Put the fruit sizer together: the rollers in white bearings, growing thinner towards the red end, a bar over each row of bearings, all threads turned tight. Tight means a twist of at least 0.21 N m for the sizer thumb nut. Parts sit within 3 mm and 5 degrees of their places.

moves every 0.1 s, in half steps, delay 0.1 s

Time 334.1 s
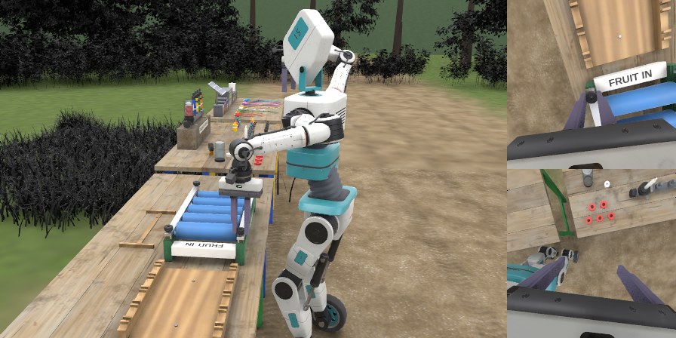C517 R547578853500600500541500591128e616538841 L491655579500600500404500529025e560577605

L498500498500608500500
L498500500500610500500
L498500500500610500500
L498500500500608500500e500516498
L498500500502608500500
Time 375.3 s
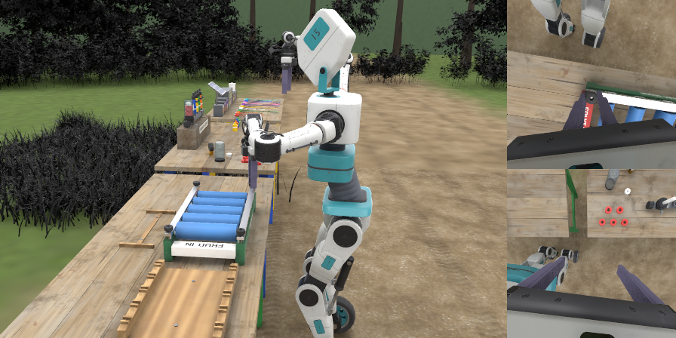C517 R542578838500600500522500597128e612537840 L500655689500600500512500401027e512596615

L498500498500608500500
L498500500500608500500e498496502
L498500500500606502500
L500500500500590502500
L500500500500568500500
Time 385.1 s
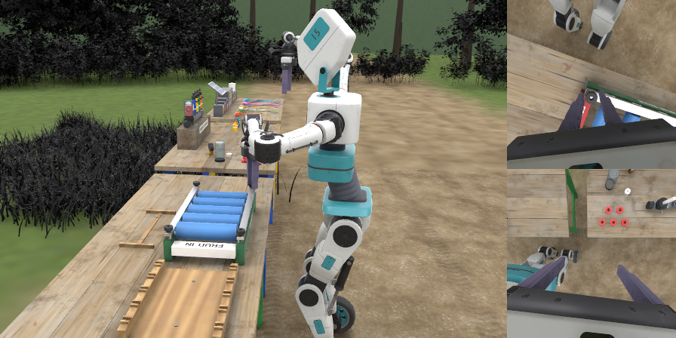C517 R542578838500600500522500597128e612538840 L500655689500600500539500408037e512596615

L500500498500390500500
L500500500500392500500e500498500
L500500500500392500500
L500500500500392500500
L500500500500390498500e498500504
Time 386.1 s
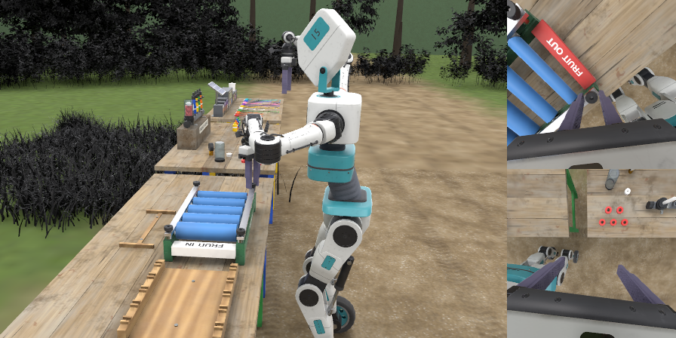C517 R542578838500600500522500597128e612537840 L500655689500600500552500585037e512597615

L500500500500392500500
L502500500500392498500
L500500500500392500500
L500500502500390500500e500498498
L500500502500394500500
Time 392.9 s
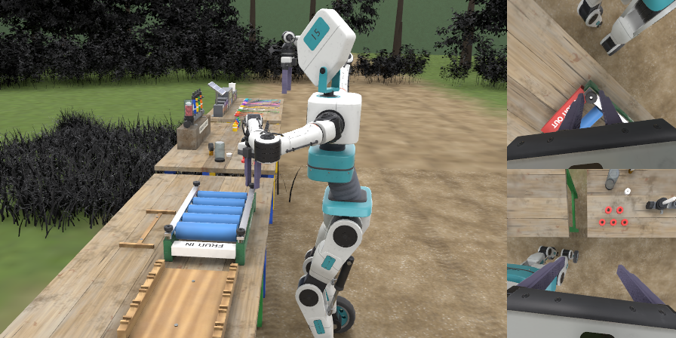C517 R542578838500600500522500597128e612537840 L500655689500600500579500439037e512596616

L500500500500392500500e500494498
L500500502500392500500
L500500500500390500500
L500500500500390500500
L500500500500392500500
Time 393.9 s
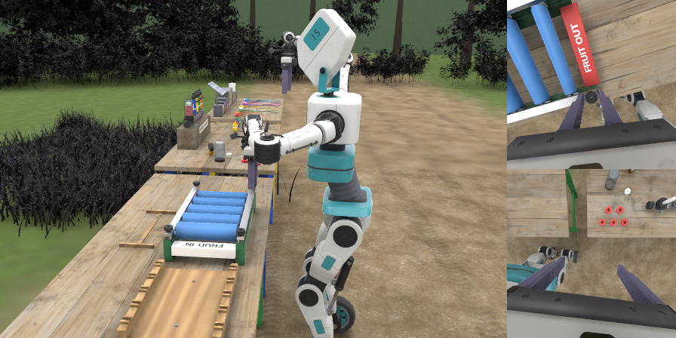C517 R542578838500600500522500597128e612538840 L500656689500600500513500599037e511597616

L500500500502392500500
L500500500500390500500
L500500500500394500500
L500500500500412500500e500496500
L500500500500432500500
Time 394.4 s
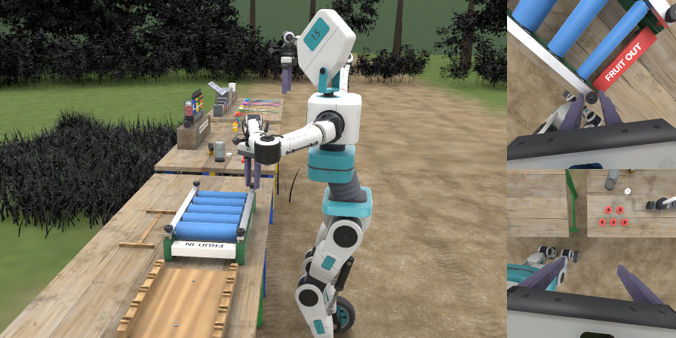C517 R542578838500600500522500597128e612538840 L500655689500600500421500562037e512597616

L500500500500462500500
hold
hold
L500500500500500500463
hold
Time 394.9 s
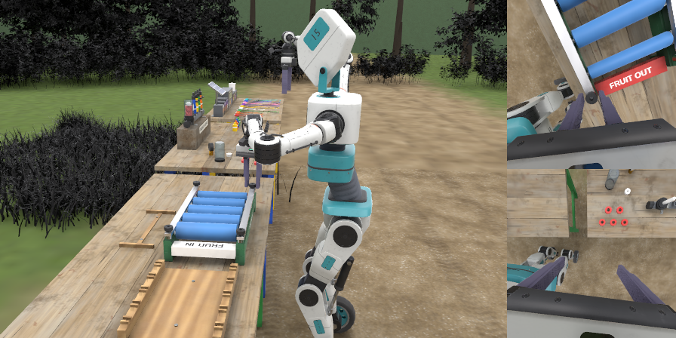C517 R542578838500600500522500597128e612538840 L500655689500600500406500533037e512597616

hold
hold
hold
hold
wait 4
L500500500500524500500
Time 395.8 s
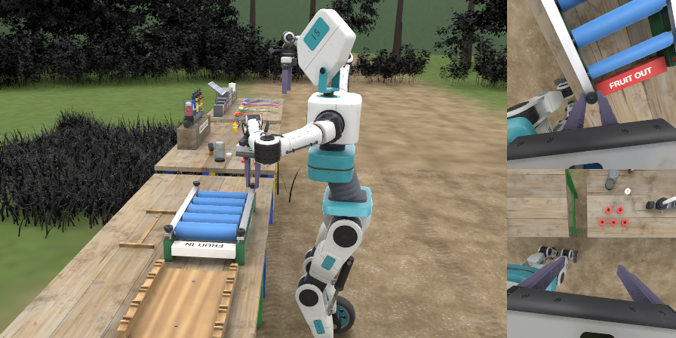C517 R542578838500600500522500597128e612538840 L500655689500600500406500533027e512597616

L500500500500552500500
L502500500500576500500
L502500500500590500500
L502500500500598500500
L502500500500600500500e500494500
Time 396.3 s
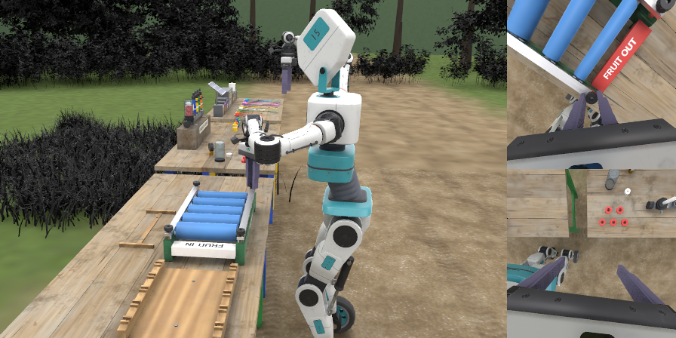C517 R542578838500600500522500597128e612538840 L500656689500600500444500583027e512597616

L502500500500598500500
L502500500500598500500
L502500500500600500500
L502500500500600500500
L502500498500600500500
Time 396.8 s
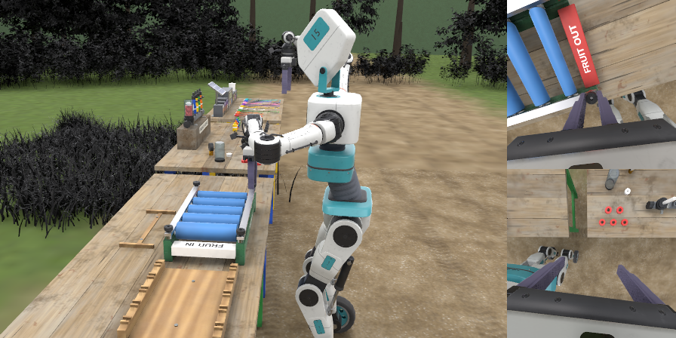C517 R542578838500600500522500597128e612538840 L500656689500600500535500594027e512597616

L502500498500600500500e502492496
L502500498500598500500
L502500498500596500500
L502500498500582500500
L502500498500564500500
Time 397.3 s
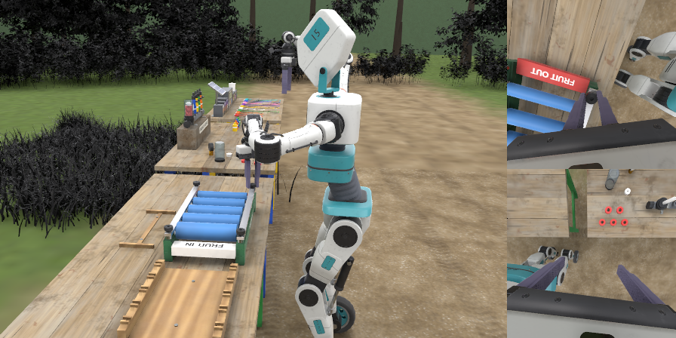C517 R542578838500600500522500597128e612538840 L500656690500600500596500529027e512596615

L500500498498548500500
L500500498498540500500
L500500498500536500500
L500500498500536500500
L500500498500536500500
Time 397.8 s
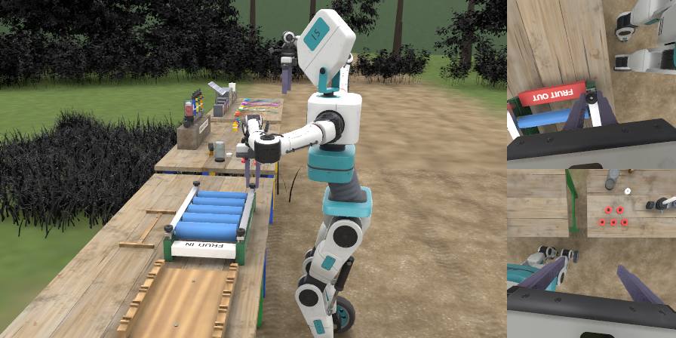C517 R542578838500600500522500597128e612538840 L500656690500600500599500486027e512597616

L500500498500536500500
L500500498500536500500
L500500498500536500500e500490500
L500500498500536500500
L500500498500536500500
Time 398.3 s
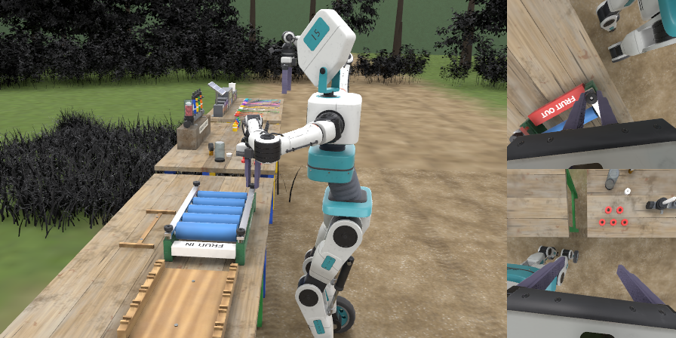C517 R542578838500600500522500597128e612538840 L500656690500600500588500452027e512596615

L500500498500536500500
L500500498500534500500
L500500498500526500500
L500500500500518500500
L502500500500514500500
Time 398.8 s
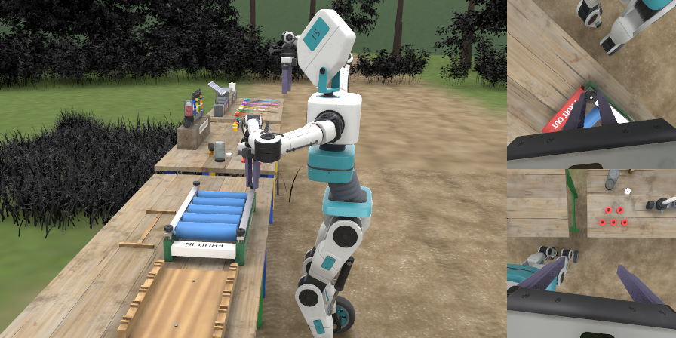C517 R542578838500600500522500597128e612538840 L500656689500600500571500429026e512596615

L502500500500512500500
L502500500500512500500
L502500500500512500500
L502500500500512500500
L502500500500514500500
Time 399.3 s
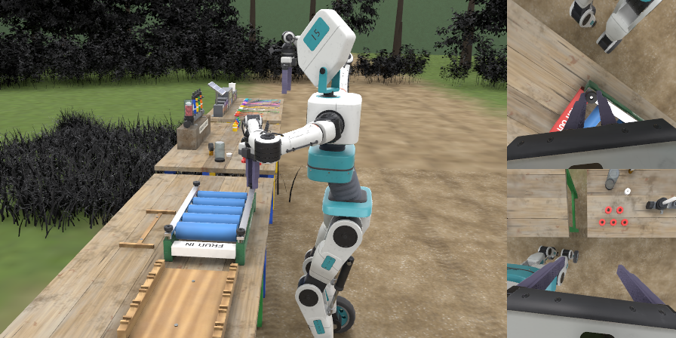C517 R542578838500600500522500597128e612538840 L500656689500600500563500422025e512596615

L502500500500514500500
L500500500500496500500
L500500500500490500500
hold
hold
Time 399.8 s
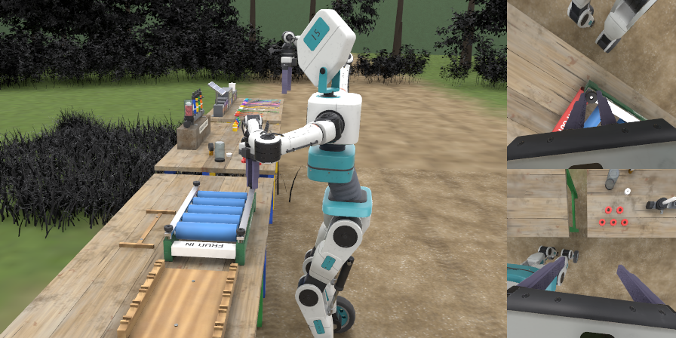C517 R542578838500600500522500597128e612538840 L500656689500600500561500421025e512596615

hold
L500500500500510500500
L500500500500520500500
L500500500500516500500
L500500500500508500500
hold
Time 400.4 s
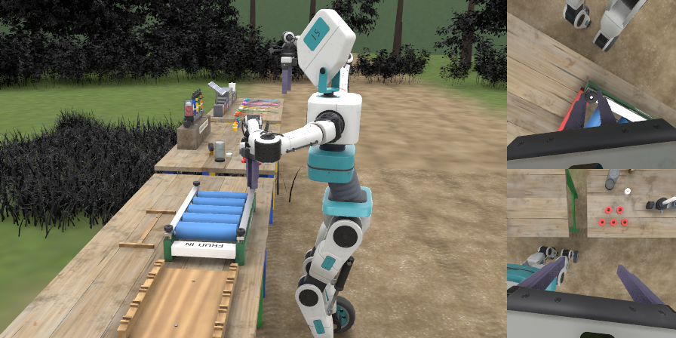C517 R542578838500600500522500597128e612538840 L500656689500600500554500416025e512596615

hold
L500500500500514500500
L500500500500524500500
L500500500500518500500
hold
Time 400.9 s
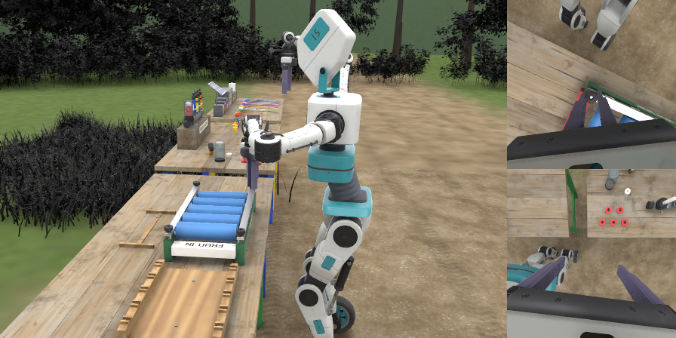C517 R542578838500600500522500597128e612538840 L500656689500600500547500412025e512596615

hold
L502500500500504500514
hold
hold
L502500500500502500500
L500500500
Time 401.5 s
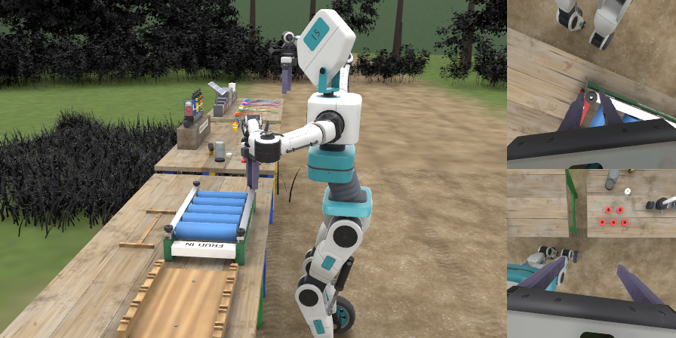C517 R542578838500600500522500597128e612538840 L500656689500600500544500410039e512596615

hold
L498496500
L500478500
L500456500
L498432500
L496416498500500500540
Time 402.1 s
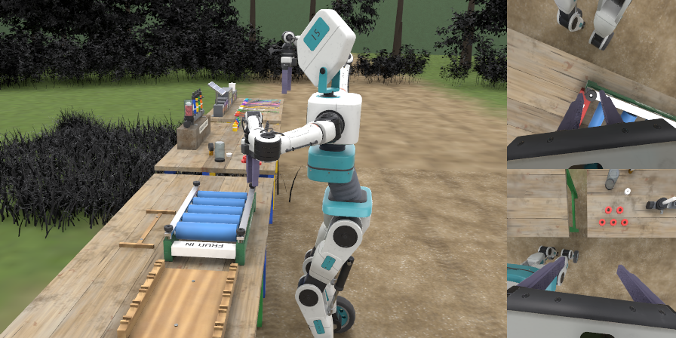C517 R542578838500600500522500597128e612538840 L500652689500600500544500410039e511594616

L490412496500500500540
L484416495498500500540e494452506
L482430493498500498540e498450504
L482446493500500498540e504454502
L486464494500500500540e504470500
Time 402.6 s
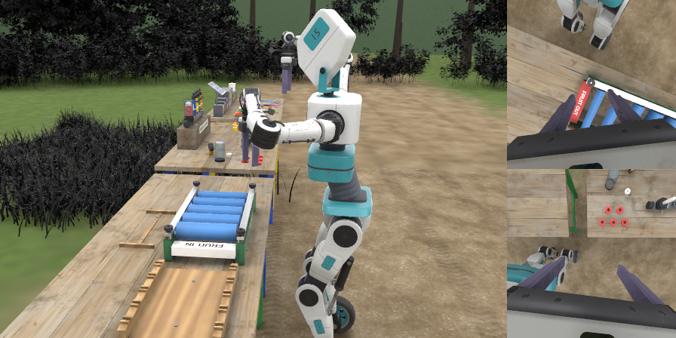C517 R542578838500600500522500597128e612538840 L497628688500600500544500410079e510583617

L490478496500500500540e504478500
L496490498500500500530e502490500
hold
L500500500
hold
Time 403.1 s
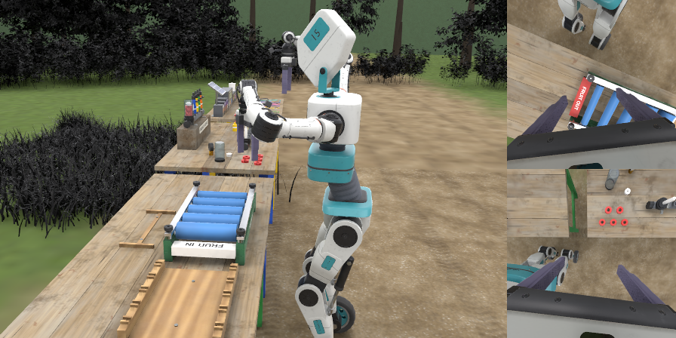C517 R542578838500600500522500597128e612538840 L494622687500600500544500410120e511578617

hold
hold
hold
hold
hold
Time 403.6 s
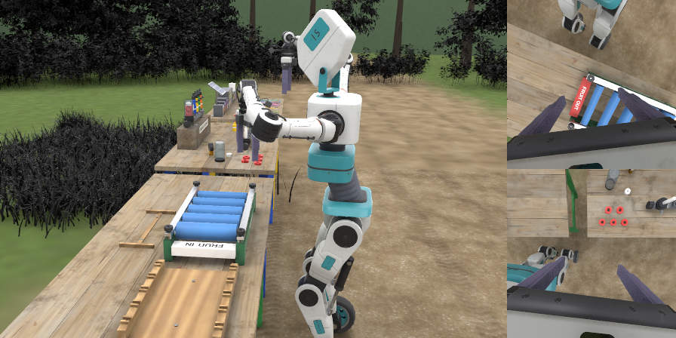C517 R542578838500600500522500597128e612538840 L494622687500600500544500410128e511578617

hold
hold
hold
hold
hold
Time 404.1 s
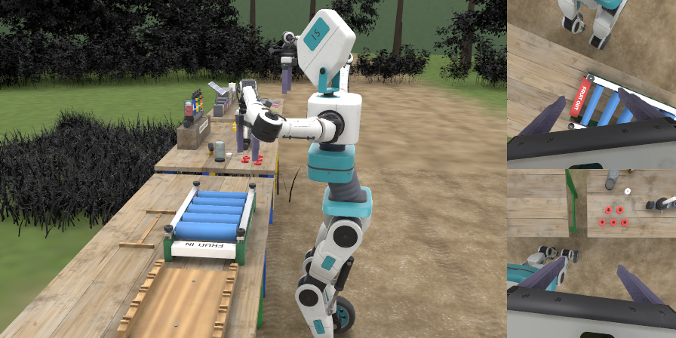C517 R542578838500600500522500597128e612538840 L494622687500600500544500410128e511578617

done
